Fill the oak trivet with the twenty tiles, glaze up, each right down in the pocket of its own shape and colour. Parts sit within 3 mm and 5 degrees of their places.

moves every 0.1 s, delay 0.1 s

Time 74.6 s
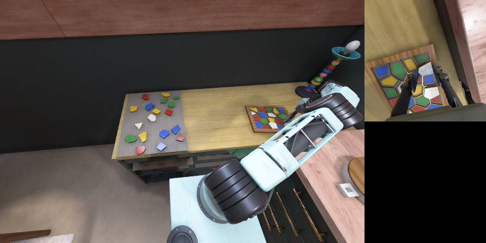C553 R669666367500600499497499400043e606570311 E494554

hold
hold
hold
R500500500500500500510
R500500500500500500506
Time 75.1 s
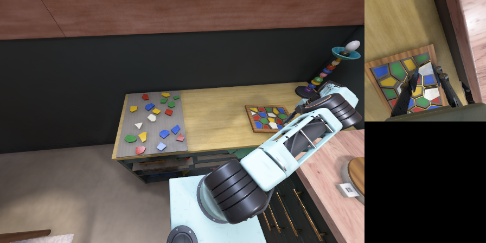C553 R669667367500600499497499400043e606571311 E494554

hold
hold
hold
hold
R500494500
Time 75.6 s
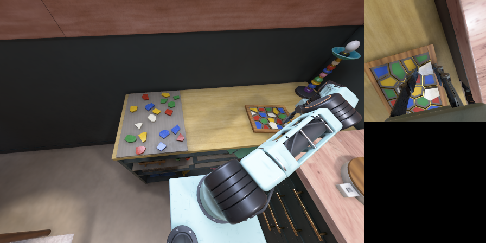C553 R669667367500600499497499400050e606571311 E494554

R499487500
R492483500
R482484500
R469487500500499500500
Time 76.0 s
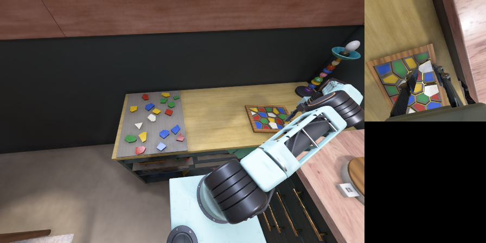C553 R668663367500600499497499400050e606566310 E494554

R456490500500498500500
R445494500500498500500
R439497500499498500500e481460495
R435500500499498501500e479465497
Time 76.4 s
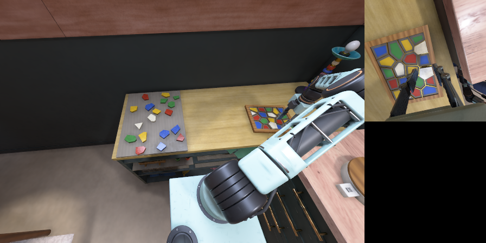C553 R651658367501600500499500400050e600546307 E494554

R436500500
R435500500500498501500
R436500499
R436501499499498501500
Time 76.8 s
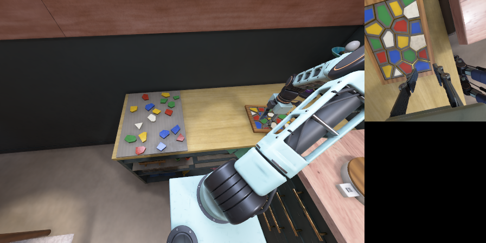C553 R623658367502600500501500400050e589532307 E494554

R436501500499498501500
R437500500499498501500
R437500499500498501500
R437500500500498501500
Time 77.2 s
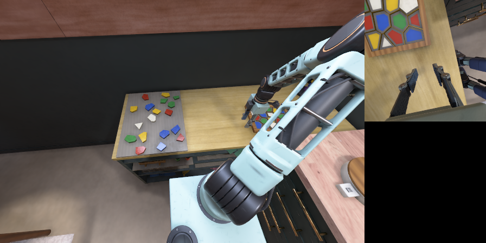C553 R595658367502600500504500400050e577523310 E494554

R437500500500498501500
R436500500499497501500
R436500500
R437500500500498501500
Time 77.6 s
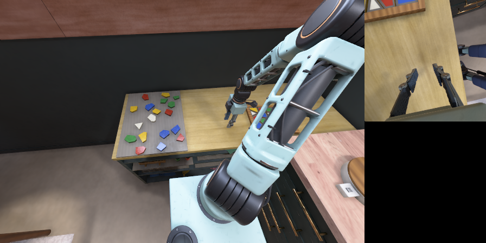C553 R567658367501600500508500400050e564517314 E494554

R437500500500498501500
R437500500500498501500
R437500500500498500500
R437500500500498500500
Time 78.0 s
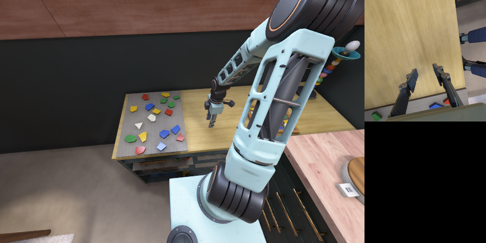C553 R539658367501600500510500401050e550515318 E494554

R436500500500498501500
R437500500500498501500
R437500500500498501500
R436500500500498501500
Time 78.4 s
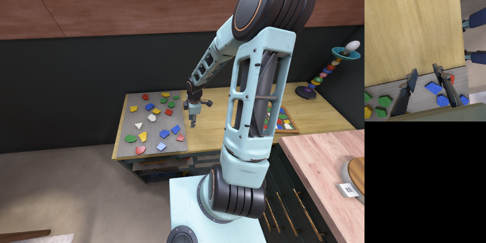C553 R511658367501600500513500401050e535516322 E494554

R437500500500498501500
R438500500500498500500
R437500500500498500500
R436500500500498501500
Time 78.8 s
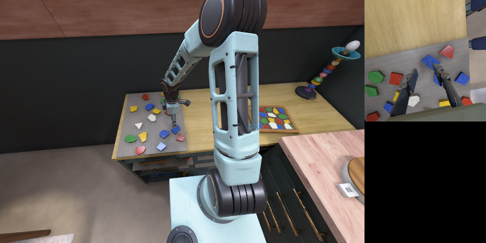C553 R484658367501600500516500401050e520519325 E494554

R437500500500498501500
R437500500500498501500
R437500499501498501500
R443501500501498501500
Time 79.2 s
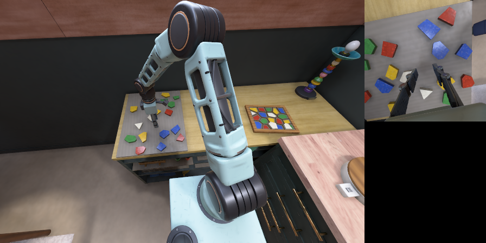C553 R456658368501600500519500402050e505527328 E494554

R452502500500498500500
R464505500
R475507500501499501500
R485508501
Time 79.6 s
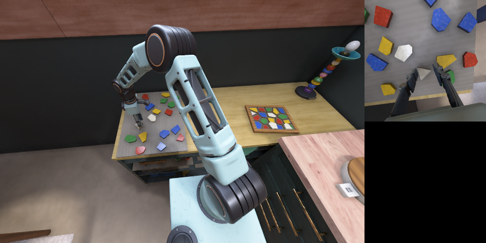C553 R434659367502600500522499402050e492535329 E494554

R492509500
R497509501
R500507500
hold
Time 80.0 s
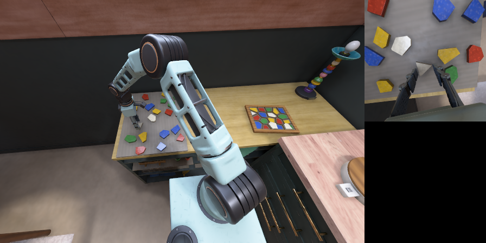C553 R430663367501600501522500403050e489539330 E494554

R500501500
hold
hold
R500505500500500500511
R500510500
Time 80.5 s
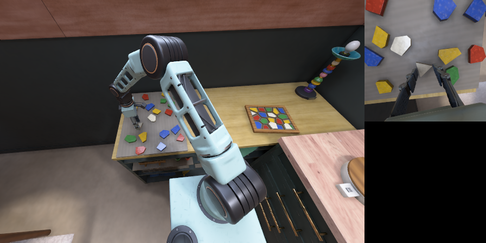C553 R430664368501600501522501403050e489539330 E494554

R500511500
R500509500
hold
hold
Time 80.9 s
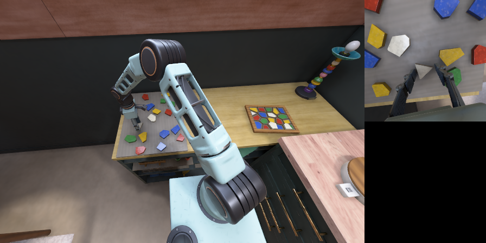C553 R430668368501600501522501403061e488542331 E494554

hold
hold
R500500500500500500479
hold
hold
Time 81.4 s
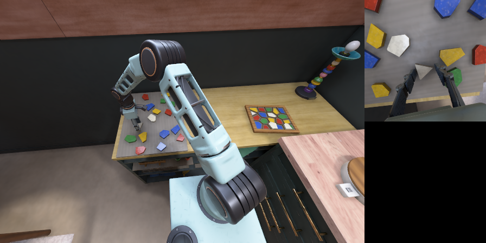C553 R430668368501600501522501403060e487542331 E494554

hold
hold
hold
hold
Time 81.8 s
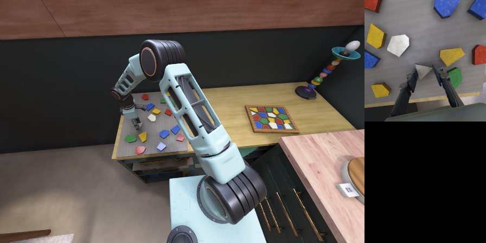C553 R430668368501600501522501403048e487542331 E494554

hold
R500494500
R501487501500501500500
R508482502500504500500
R518483502499507500500
R531486505499513500500
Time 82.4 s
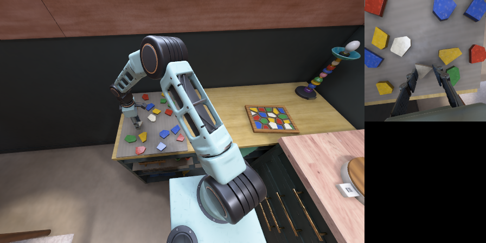C553 R431664368501600501520501402048e489539330 E494554

R543491507499518500500
R553495508500522500500
R560497509500526500500
R562498510500527499500
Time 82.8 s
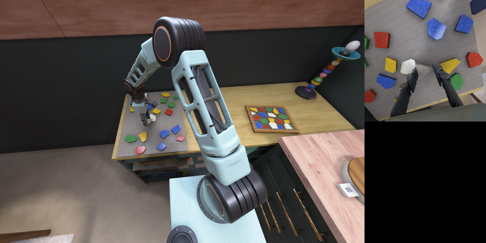C553 R449659371500600501494501400048e499530328 E494554

R562500510499527499500
R562500510499527499500
R563500510500527499500
R562500510500526500500
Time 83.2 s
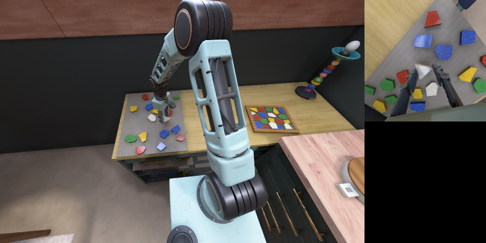C553 R476659375500600500455500411048e511523327 E494554

R562500509499526500500
R563500510499527499500
R564500510500527499500
R562500510500527499500
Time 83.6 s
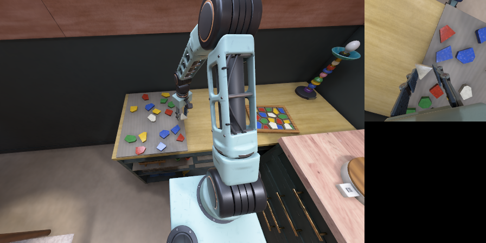C553 R504659379500600500423500436048e522520327 E494554

R562500510500527499500
R562500510500526499500
R563500510500527499500
R563500510500527499500
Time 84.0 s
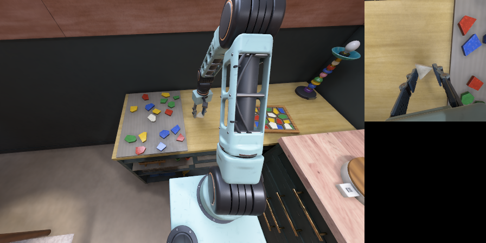C553 R531659383501600499404500472048e533521327 E494554

R562500510500527500500
R562500510501527500500
R563500510501527499500
R562500510500526499500
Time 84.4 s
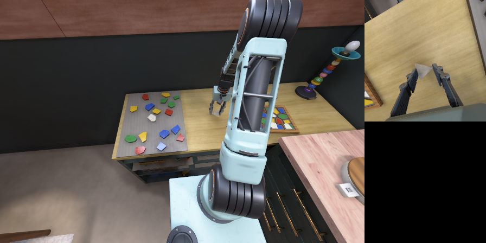C553 R558659387500600499401500513048e543524330 E494554

R563500510500526499500
R563500510501527499500
R562500510501527499500
R563500510500527499500
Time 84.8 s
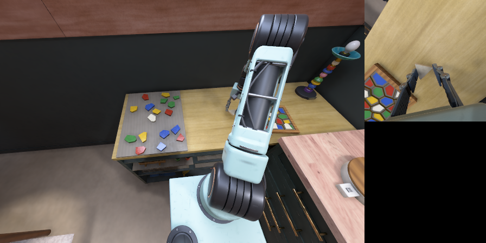C553 R585659391501600499414501551048e553531333 E494554

R562500510500526500500
R555501509501523500500
R548501508501520499500
R537503506501516498500
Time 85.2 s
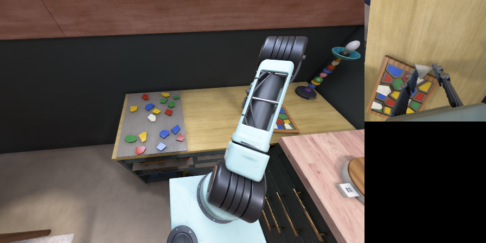C553 R612659396500600498440501580048e565544337 E494554

R524504504501511499500
R515505502500506499500
R508505502500503500500
R502505501
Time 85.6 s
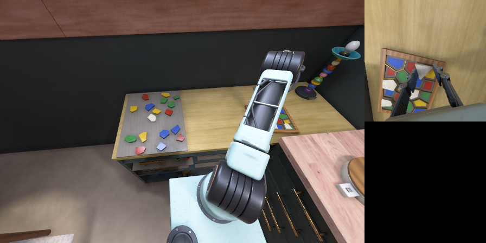C553 R624660397501600499455501589048e571552338 E494554

R501504500
R500502500
hold
hold
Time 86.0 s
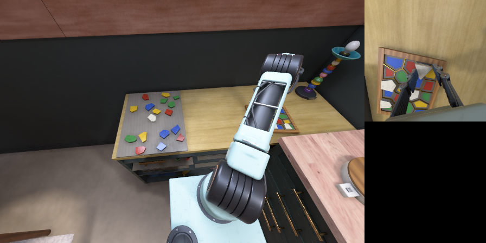C553 R625662398501600499456501590048e572554338 E494554

R499504500500501500500
R499509500
R500510500
R500507500
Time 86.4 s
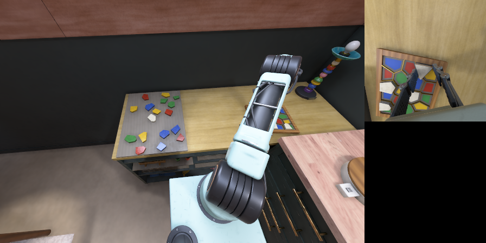C553 R624665398501600499457501590048e572555339 E494554

R500505500
R500504500
hold
R500501500
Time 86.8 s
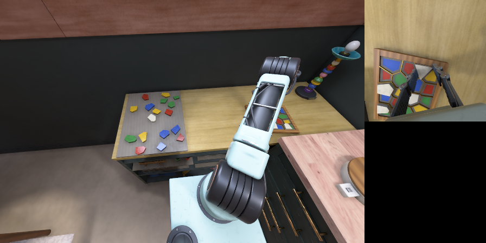C553 R624667398501600499457501590048e572557339 E494554

R500500500
hold
R500500500500500500510
R500500500500500500507
hold
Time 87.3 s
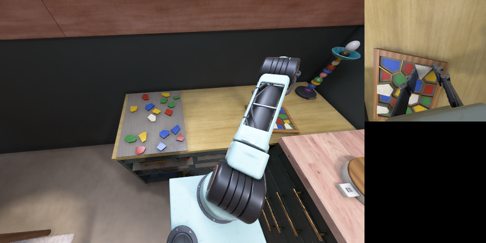C553 R624667398501600499457501590051e572557339 E494554

hold
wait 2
R500494500
R499487499
R493483497500499500500
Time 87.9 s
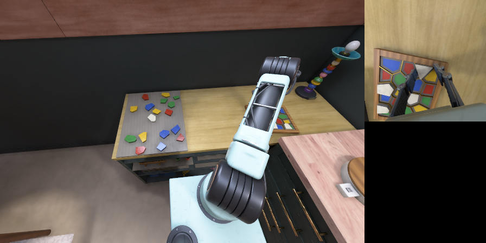C553 R624666398501600499457501590055e572556339 E494554

R484484494500498500500
R472487489500496500500
R461491484500494500500
R452494481500493500500
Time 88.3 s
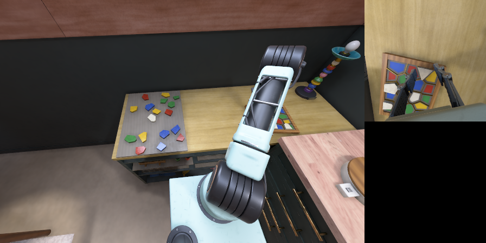C553 R618659395501600500454501589055e567546337 E494554

R446496478499492500500
R443498476499492501500
R443500476499492501500
R443501476499492501500
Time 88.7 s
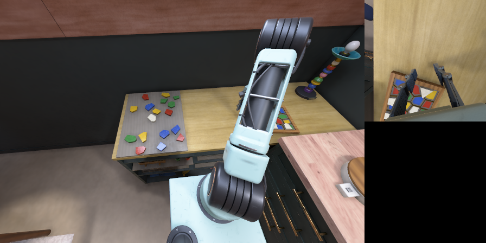C553 R595657386501600500444501583055e555530332 E494554

R443500477499492500500
R444500477499492500500
R444500477499491501500
R444500477499492501500
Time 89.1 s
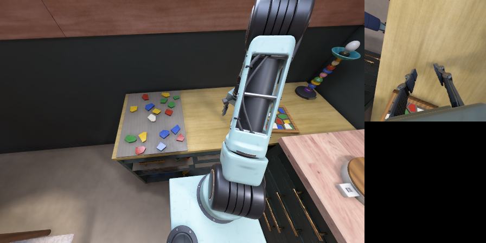C553 R571658376501600500434501576055e543520326 E494554

R444500477500492501500
R444500477500492500500
R444500477499492500500
R443500477499491501500
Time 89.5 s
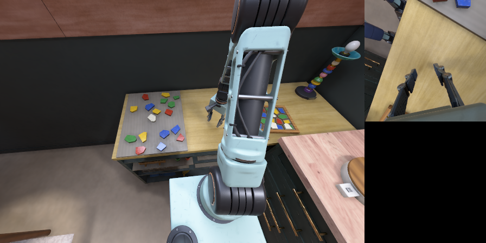C553 R546658366501600501426500567055e531514319 E494554

R443500476499491501500
R444500476500492500500
R445501477500492500500
R449501479499493501500
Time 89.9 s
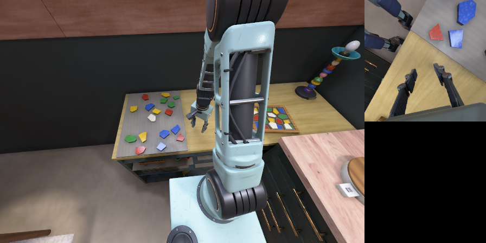C553 R521658356501600500418501557055e519510313 E494554

R458502483499494501500
R467505487500495501500
R477507490500497501500
R487509494500498501500
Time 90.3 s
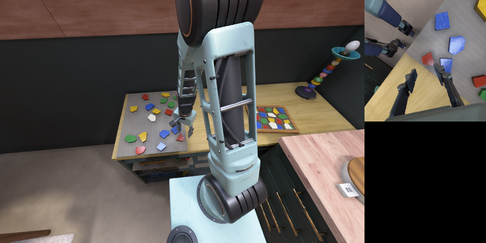C553 R502659348501600501412501548055e510510309 E494554

R493510498
R498509499
R500507500
hold
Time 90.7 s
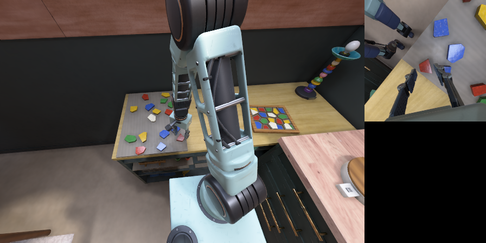C553 R498663346500600501412500547055e507512312 E494554

hold
hold
R500505500500500499495
R500510501
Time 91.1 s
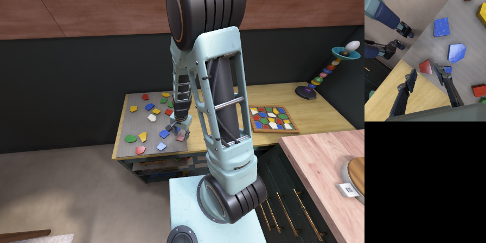C553 R498664346500600501412500547055e507513313 E494554

R500511501
R501508500
hold
R500501500
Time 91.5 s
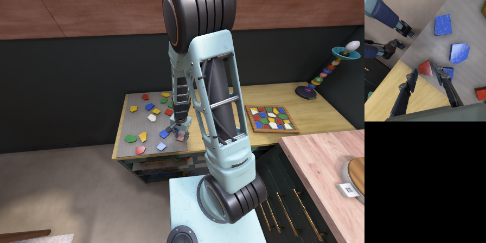C553 R499668346501600500412501547050e505515316 E494554

hold
hold
R500500500500500500479
hold
hold
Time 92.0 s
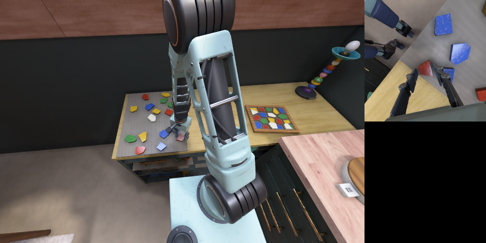C553 R499668347501600500412501547048e505515316 E494554

hold
hold
hold
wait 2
R500494500
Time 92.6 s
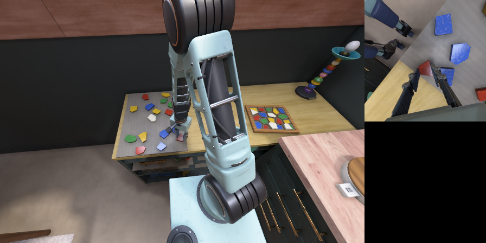C553 R499668347501600500412501547037e505515316 E494554

R501487500500499500500
R508484501499496500500
R517484502499493500500
R530487505500488500500
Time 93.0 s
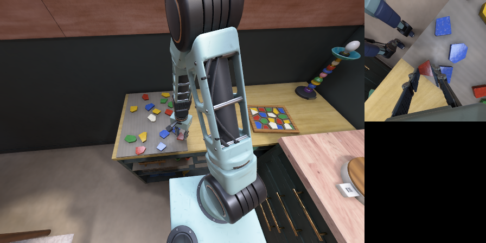C553 R500663347501600500410501544037e508512313 E494554

R542490507500482500500
R553494508500478500500
R559497509500475500500
R561499509500474500500
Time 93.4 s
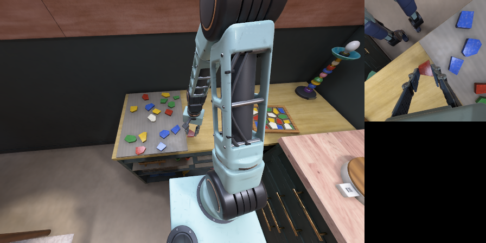C553 R517659349501600500402501521037e521509312 E494554

R562500510500474500500
R563500510500474499500
R563499510500474499500
R561500509500474499500
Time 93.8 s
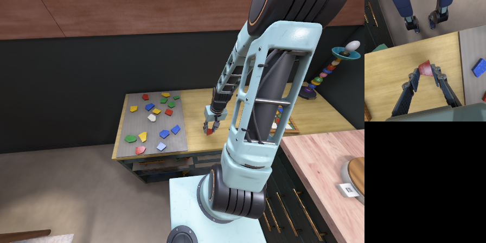C553 R544659353500600500402500482037e541510313 E494554

R562500509501473500500
R563500509501474500500
R563499509501474499500
R561500509500474499500
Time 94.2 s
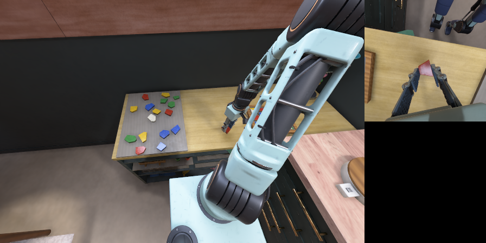C553 R571659357500600500416500445037e559514312 E494554

R561500510500474499500
R562500510500473499500
R561500509501474500500
R560499509501474500500
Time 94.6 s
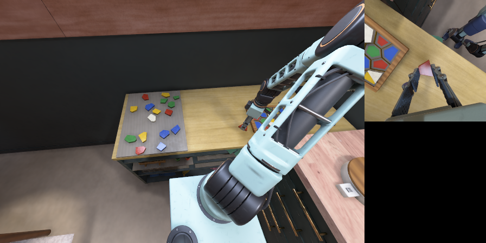C553 R598659361500600499445499417037e576521309 E494554

R561499509501474499500
R555501509501477499500
R547502507501480499500
R536503506501484499500
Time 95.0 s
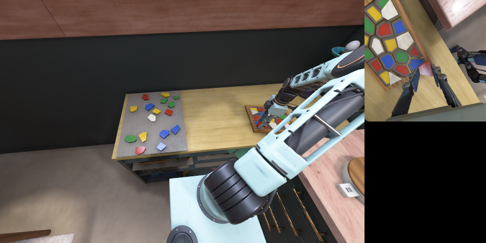C553 R624659365500600499479499402037e591533305 E494554

R524503504500489499500
R514504503500494499500
R507505502500497500500
R503506501
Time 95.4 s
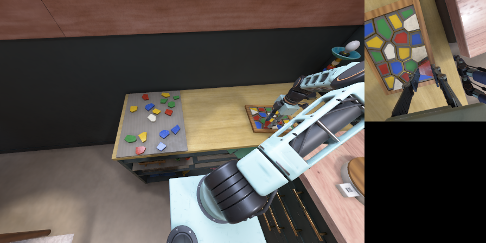C553 R635660367500600499496499400037e597540305 E494554

R501504500
R500502500501500499500
hold
R500500500500500500500
